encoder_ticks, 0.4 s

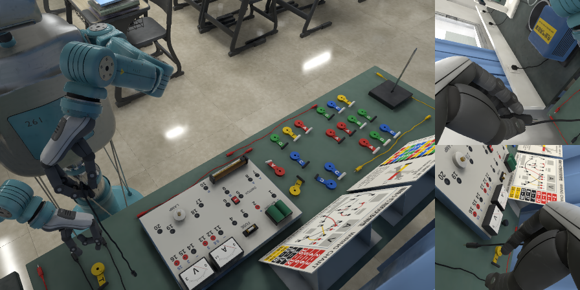R joints 44 17 -35 108 38 -82 -33, 521 -68 238, 44 -13 -89, 30 95 0, 18, tips 15 24 125, 15 69 126, 7 44 74. L joints 101 8 -48 66 75 -87 -38, 570 2 531, 45 4 -89, -9 100 0, 5, tips 16 -36 124, 24 -55 126, 6 -56 126. Torso joints 379. Base. Camera 963 14 1026, -52 38 -77, 59 81 1
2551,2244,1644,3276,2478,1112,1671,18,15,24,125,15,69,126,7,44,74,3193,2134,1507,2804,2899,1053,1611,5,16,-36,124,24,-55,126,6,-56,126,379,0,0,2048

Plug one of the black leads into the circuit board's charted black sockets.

2551,2243,1644,3278,2475,1109,1675,18,16,24,125,15,69,126,7,44,74,3217,2123,1512,2774,2903,1043,1602,0,17,-46,121,23,-50,124,6,-50,123,379,0,0,2048
